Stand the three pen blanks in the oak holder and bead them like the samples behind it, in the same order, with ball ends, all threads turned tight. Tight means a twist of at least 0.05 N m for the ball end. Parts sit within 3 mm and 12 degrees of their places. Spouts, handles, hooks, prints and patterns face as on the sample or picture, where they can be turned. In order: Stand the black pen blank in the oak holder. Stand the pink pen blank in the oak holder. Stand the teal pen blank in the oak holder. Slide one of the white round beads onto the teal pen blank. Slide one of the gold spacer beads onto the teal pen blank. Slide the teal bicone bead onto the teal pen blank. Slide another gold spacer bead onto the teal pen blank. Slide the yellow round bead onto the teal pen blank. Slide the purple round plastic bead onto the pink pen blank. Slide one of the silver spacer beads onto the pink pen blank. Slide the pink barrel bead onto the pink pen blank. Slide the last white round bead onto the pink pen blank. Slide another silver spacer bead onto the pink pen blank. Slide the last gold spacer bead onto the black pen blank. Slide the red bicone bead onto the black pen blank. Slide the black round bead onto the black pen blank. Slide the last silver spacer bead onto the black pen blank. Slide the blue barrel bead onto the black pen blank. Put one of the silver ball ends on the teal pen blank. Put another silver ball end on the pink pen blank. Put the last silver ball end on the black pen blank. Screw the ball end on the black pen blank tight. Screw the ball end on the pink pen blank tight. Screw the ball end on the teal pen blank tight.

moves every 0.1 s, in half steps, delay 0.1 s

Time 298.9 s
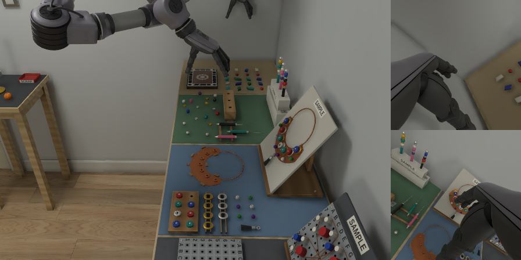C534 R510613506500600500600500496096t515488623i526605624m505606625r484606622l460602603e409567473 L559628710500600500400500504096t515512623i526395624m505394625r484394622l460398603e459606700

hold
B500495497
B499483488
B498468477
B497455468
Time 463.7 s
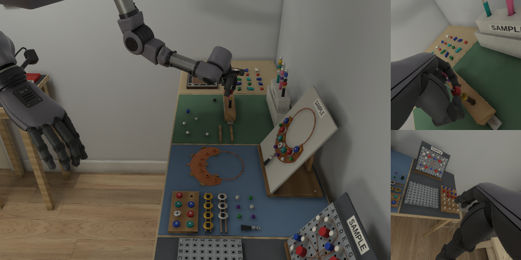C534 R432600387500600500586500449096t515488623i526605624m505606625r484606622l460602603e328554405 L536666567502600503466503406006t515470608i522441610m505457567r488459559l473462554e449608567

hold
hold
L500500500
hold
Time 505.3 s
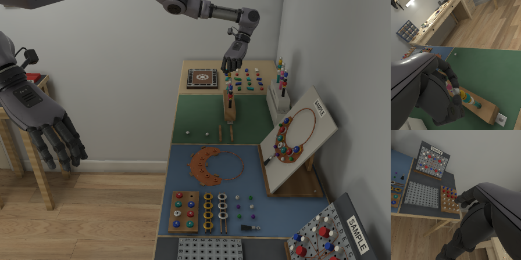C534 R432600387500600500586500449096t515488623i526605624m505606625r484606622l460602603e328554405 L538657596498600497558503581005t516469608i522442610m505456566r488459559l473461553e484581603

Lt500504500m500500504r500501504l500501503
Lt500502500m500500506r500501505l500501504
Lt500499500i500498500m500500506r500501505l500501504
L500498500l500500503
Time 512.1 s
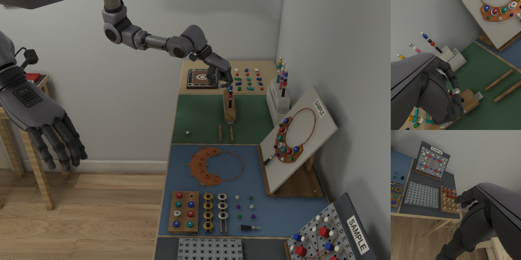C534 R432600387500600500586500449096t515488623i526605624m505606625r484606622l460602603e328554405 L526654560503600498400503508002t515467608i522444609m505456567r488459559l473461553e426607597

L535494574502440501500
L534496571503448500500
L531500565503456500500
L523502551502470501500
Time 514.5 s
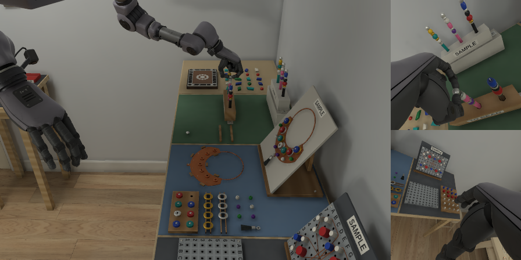C534 R432600387500600500586500449096t515488623i526605624m505606625r484606622l460602603e328554405 L538657583503600500400503496002t515467608i522443609m505456567r488459559l473461553e437600612

L504500498498598499500
L503500497497592500500
L503500500499588502500
L501500498499584502500
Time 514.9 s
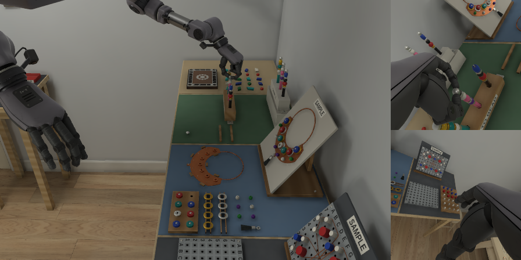C534 R432600387500600500586500449096t515488623i526605624m505606625r484606622l460602603e328554405 L538657582502600498418503556002t515467608i522443609m505456567r488459559l473461553e445587627

L500500497499586502500
L500500497499594502500
L500500494497602500500
L498498493497606500500
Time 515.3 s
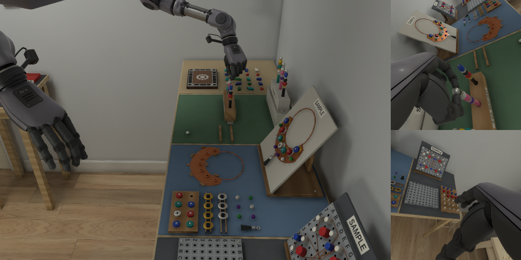C534 R432600387500600500586500449096t515488623i526605624m505606625r484606622l460602603e328554405 L539657582500600498477502597002t516467608i522443609m505456567r488459559l473461553e459583626

L497500495499606502500
L497500495500594503500
L497498495500580503500
L497500497500554503500
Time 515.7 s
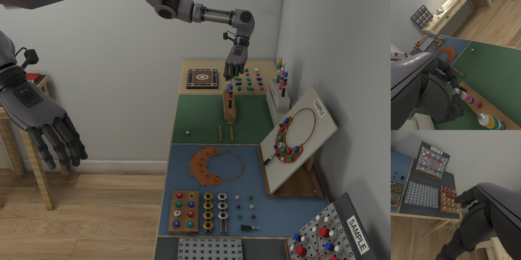C534 R432600387500600500586500449096t515488623i526605624m505606625r484606622l460602603e328554405 L538657581499600497548503588002t516467608i522443609m505456567r488459559l473461553e475587606

L498500499
hold
hold
Li500502500
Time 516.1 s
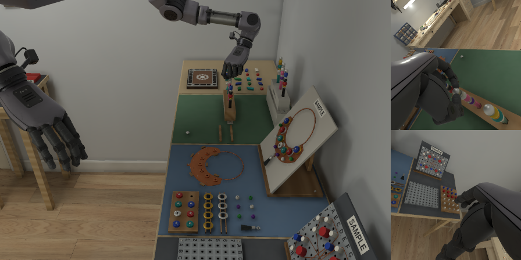C534 R432600387500600500586500449096t515488623i526605624m505606625r484606622l460602603e328554405 L538657581497600497561504579002t516467608i522443609m505456567r488459559l473461553e481586598

Lt500499499i500501500
Lt500501500i500500499
L498500499i500500499
Lt500501500i500499500
Lt500501500i500499500
Lt500503500i500497500
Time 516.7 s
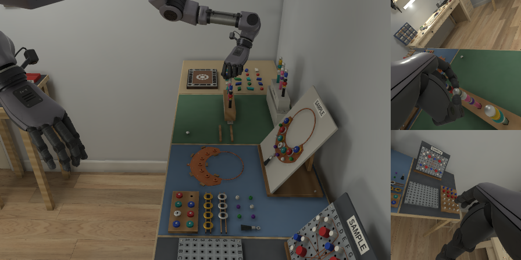C534 R432600387500600500586500449096t515488623i526605624m505606625r484606622l460602603e328554405 L538657581497600498561504579004t515469608i522442609m505456567r488459559l473461553e481586598

Lt500505500i500494500m500500502r500500501l500500501
Lt500504500m500500504r500501504l500501504
Lt500501500m500500505r500501505
Lm500500505r500501505l500501504
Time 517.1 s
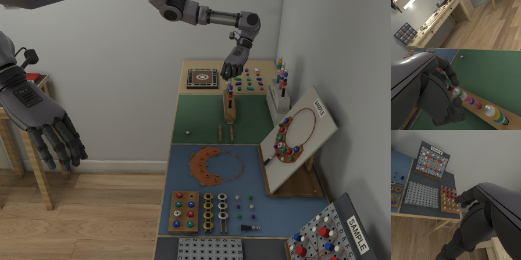C534 R432600387500600500586500449096t515488623i526605624m505606625r484606622l460602603e328554405 L538657581497600498561504579011t515473608i522437609m505457570r489460561l473462556e481586598

Li500499500l500501503
L500498500m500500502r500500502
Ll500500501
hold
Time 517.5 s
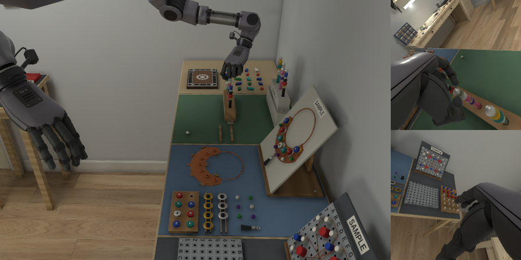C534 R432600387500600500586500449096t515488623i526605624m505606625r484606622l460602603e328554405 L538656581497600498561504579011t515472608i522435609m505457574r489460565l473463559e481586598

L500490500
L500476500
L497470497500498500500
L491472489500496500500
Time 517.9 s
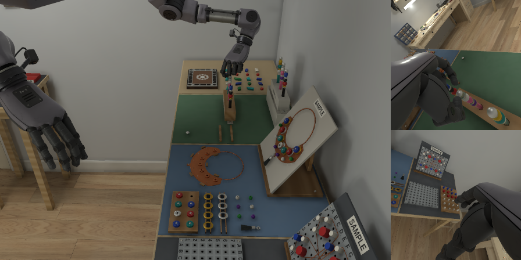C534 R432600387500600500586500449096t515488623i526605624m505606625r484606622l460602603e328554405 L538653581497600498561503579011t515472608i523435609m505457574r489460566l473462559e480586600

L474490472500490500500
L458508454500482500500
L442526441499476502500
L439538436499470502500
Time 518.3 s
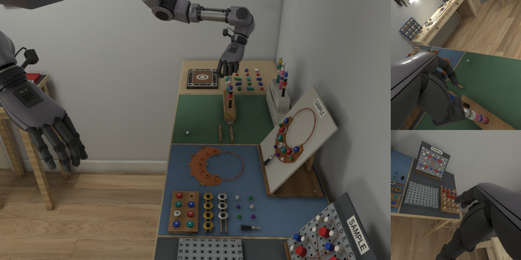C534 R432600387500600500586500449096t515488623i526605624m505606625r484606622l460602603e328554405 L531652573498600498553503585011t515472608i523435609m505457574r489460566l473462559e473588607

L439544436500466500500
L444544439498464499500
L445544441498464499500
L447546442498464499500
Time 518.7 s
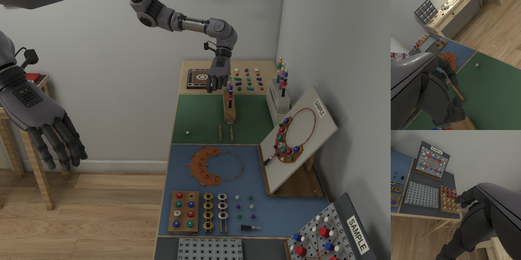C534 R432600387500600500586500449096t515488623i526605624m505606625r484606622l460602603e328554405 L518661560498600498529503596011t515472608i523435609m505457574r489460566l473462559e457595610

L448548443498466499500
L446548444500466500500
L444550442500466500500
L444552439498468499500
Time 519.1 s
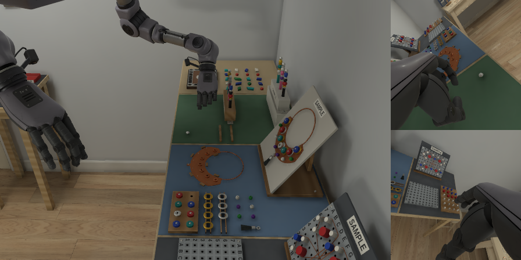C534 R432600387500600500586500449096t515488623i526605624m505606625r484606622l460602603e328554405 L506672547499600497503503600011t515472608i523435609m505457574r489460566l473462559e441603604

L447550445498474499500
L458540454500480500500
L470530467500486500500
L480520478500492500500
